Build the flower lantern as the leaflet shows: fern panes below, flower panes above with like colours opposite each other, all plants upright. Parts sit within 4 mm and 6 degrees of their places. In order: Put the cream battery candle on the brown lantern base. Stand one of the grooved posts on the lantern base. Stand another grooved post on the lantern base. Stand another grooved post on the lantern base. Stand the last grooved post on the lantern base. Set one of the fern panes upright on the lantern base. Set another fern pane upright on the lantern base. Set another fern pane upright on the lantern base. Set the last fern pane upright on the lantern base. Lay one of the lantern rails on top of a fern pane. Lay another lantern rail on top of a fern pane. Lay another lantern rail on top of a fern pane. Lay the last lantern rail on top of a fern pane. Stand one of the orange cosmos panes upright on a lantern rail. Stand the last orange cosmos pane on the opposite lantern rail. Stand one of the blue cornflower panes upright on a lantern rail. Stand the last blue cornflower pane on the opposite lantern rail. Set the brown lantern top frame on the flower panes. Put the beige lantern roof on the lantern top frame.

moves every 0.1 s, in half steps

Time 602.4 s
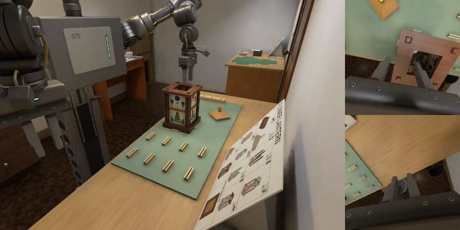C528 R439560326500600500432500427022e379479326 L520571478500600500453500412056e524480536

L580448513500510500500
L603482516500514500500
L611516517500516500500
L610542519500516500500e515526488
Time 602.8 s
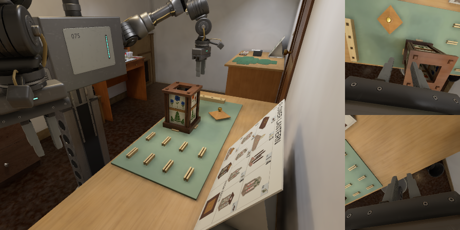C528 R439560327500600500432500427022e379479326 L538566481500600499446499416040e523480539

L601560518501514498500
L591572515501512498500
L580586513501510498500e529568478
L570598511499510497500e529578481
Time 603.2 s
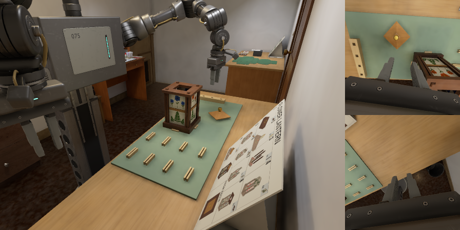C528 R439560326500600500432500427022e379479326 L554577484499600500439499421040e528488534

L555608511499508497500e529590486
L540612508e524588485
L524604504e518582491
L512586501499502497500e512566493
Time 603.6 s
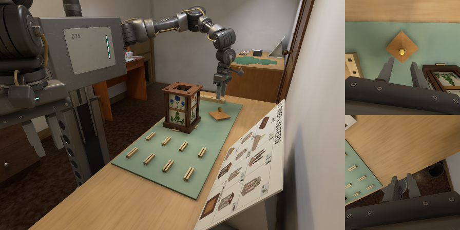C528 R440560327500600500432500427022e379479326 L565599486499600500436500423040e532505531

L504556498e507544497
L500528500
L500506500500500500500
hold
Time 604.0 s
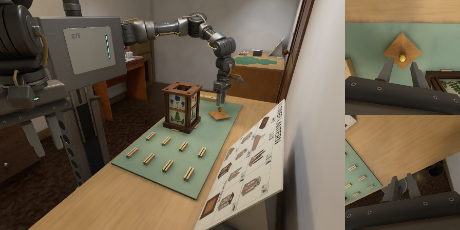C528 R439560326500600500432500427022e379479326 L566607486500600500435500424040e533511531

hold
hold
hold
L500516500
L502532501500502500500
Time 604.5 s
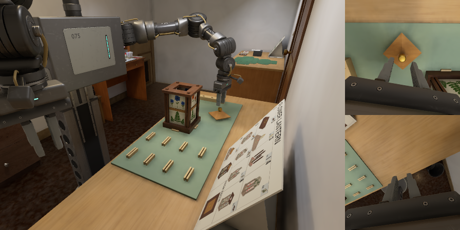C528 R439560326500600500432500427022e379479326 L566607486500600500435500424040e533511531

L502542501
L503540499
L500530500
L498516499
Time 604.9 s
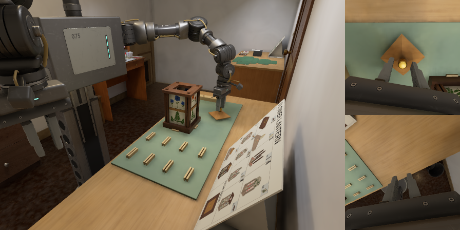C528 R439560326500600500432500427022e379479326 L566614486500600500435500424040e534516529

L499506502
hold
hold
L500498500500500500460
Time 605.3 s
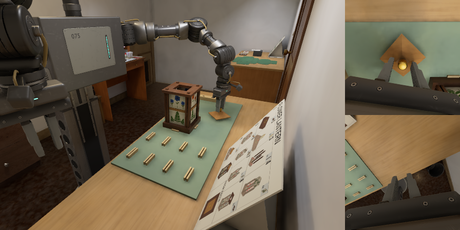C528 R439560326500600500432500427022e379479326 L566616486500600500435500424040e534516529

hold
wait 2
L500500500
hold
hold
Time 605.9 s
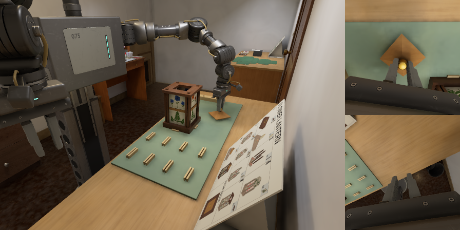C528 R439560326500600500432500427022e379479326 L566616486500600500435500424021e534516529

L500470500
L500440500
L500404500
L497388501
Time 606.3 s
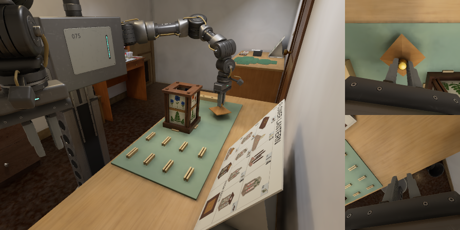C528 R440560326500600500432500427022e379479326 L566609486500600500435500424021e533511531

L498378499500498500500
L498380499500496500500e486430507
L495380497500490500500e480418501
L489380495502484501500e476414496
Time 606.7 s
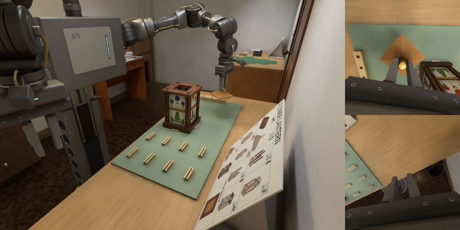C528 R439560326500600500432500427022e379479326 L566586486500600500436500423021e530497533

L478382493502480501500e470410494
L466386489500476500500e469416496
L449394483500472500500e464418500
L435404475500470500500e461422498
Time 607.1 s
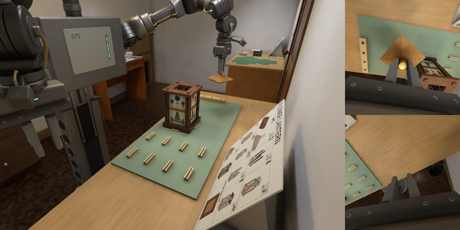C528 R439560326500600500432500427022e379479326 L560561484500600499450500413021e524480533

L419422470502468501500e462430499
L407440466502466501500e468446500
L396462461500466500500e471454500
L390484460499466502500e477466494
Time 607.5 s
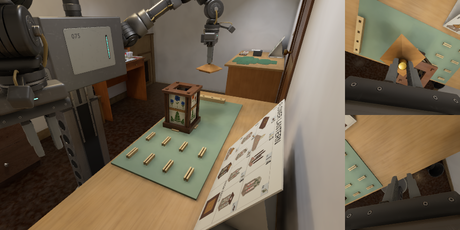C528 R439560326500600500432500427022e379479326 L542548477501600500471500404021e517468533

L388504459499464502500e489482488
L390520460499462502500e500496478
L399538464499464502500
L413550468499468502500
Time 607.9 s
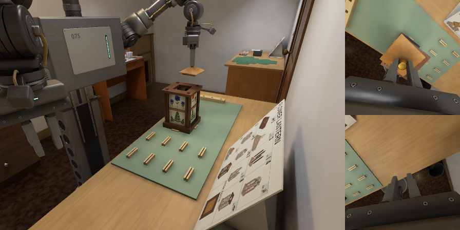C528 R439560326500600500432500427022e379479326 L521551470501600500495500400021e516466530

L439556476499478502500
L466552487
L484534494
L494514498
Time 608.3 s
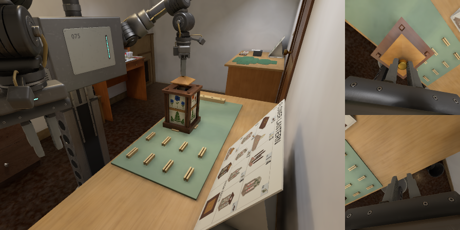C528 R439560326500600500432500427022e379479326 L513561466500600500504500400021e520470525

hold
hold
hold
L500512500
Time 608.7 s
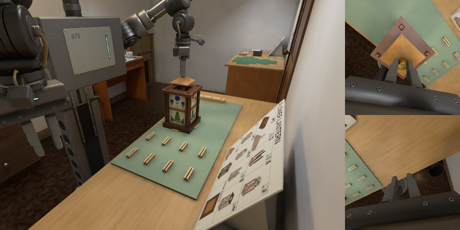C528 R439560326500600500432500427022e379479326 L513561466500600500504500400021e520471525

L502526501
L502532501
L500528500
L498520499
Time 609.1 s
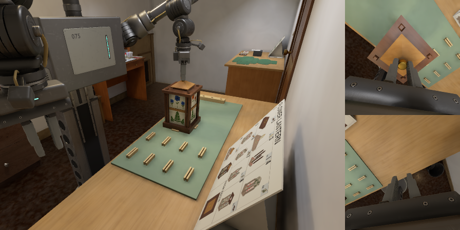C528 R439560326500600500432500427022e379479326 L513566466500600500504500400021e522474523

L498510499
L500504500
hold
hold
L500498500
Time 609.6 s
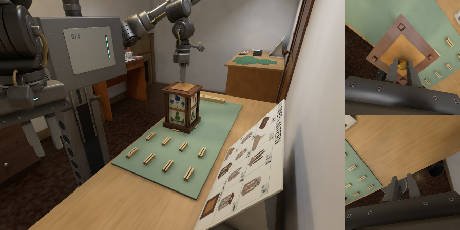C528 R439560326500600500432500427022e379479326 L513568466500600500504500400021e523475523

hold
hold
hold
L500500500500500500519
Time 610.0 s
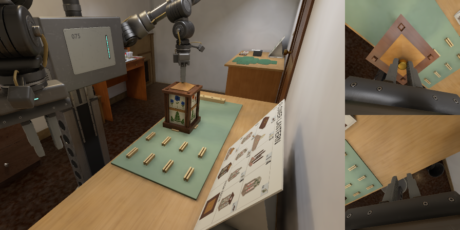C528 R439560326500600500432500427022e379479326 L513568466500600500504500400021e523475523

hold
hold
hold
L499490502
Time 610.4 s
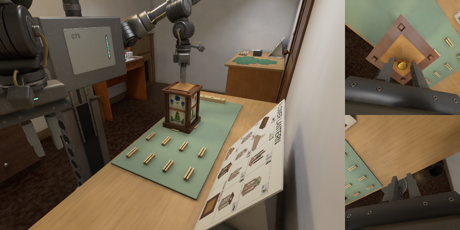C528 R439560326500600500432500427022e379479326 L513568466500600500504500400040e523475523

L500464500
L504438508500500500530
L519420529
L536426558
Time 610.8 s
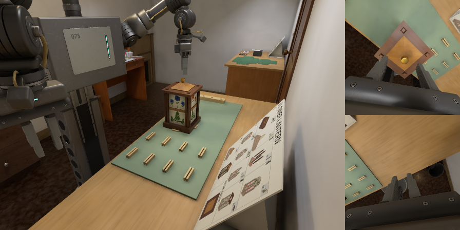C528 R439560326500600500432500427022e379479326 L515555470500600500504500400070e519470528

L552448581e477488588
L562474595e480502590
L565492601e476504585
L564504598e478510579
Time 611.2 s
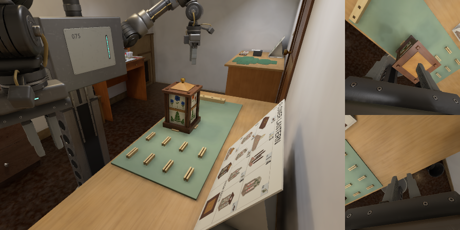C528 R440560327500600500432500427022e379479326 L527551488500600499504499400070e515469546

L562510597e484520574
L557514591e491528564
L548514576
L535512552
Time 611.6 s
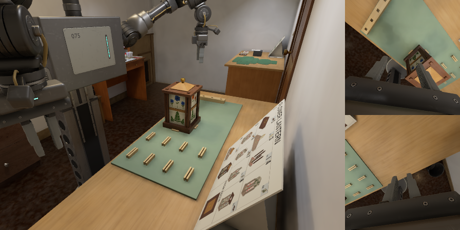C528 R439560327500600500432500427022e379479326 L537553504500600499504499400070e512474559

L518508527
hold
hold
hold
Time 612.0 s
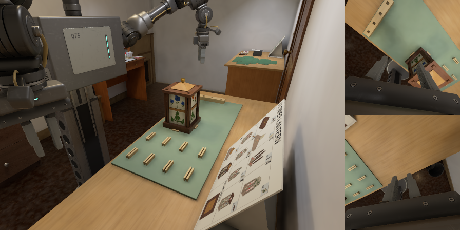C528 R439560326500600500432500427022e379479326 L539554506500600500504500400070e512476561

hold
hold
hold
hold
hold
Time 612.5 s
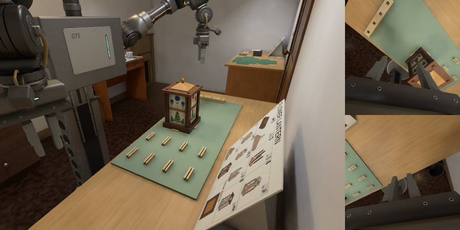C528 R439560326500600500432500427022e379479326 L539554506500600500504500400070e512475561

hold
hold
hold
hold
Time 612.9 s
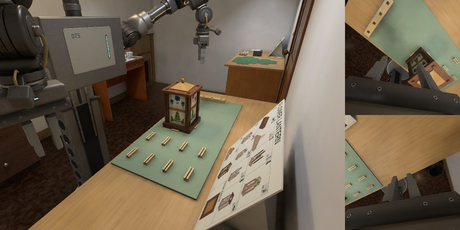C528 R439560326500600500432500427022e379479326 L539554506500600500504500400070e512475561

hold
hold
hold
hold
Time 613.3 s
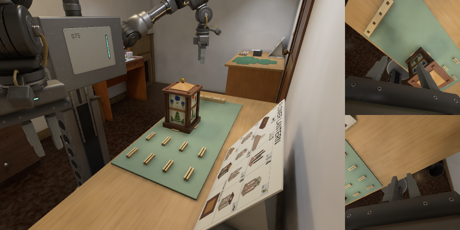C528 R439560326500600500432500427022e379479326 L539554506500600500504500400070e512475561

done
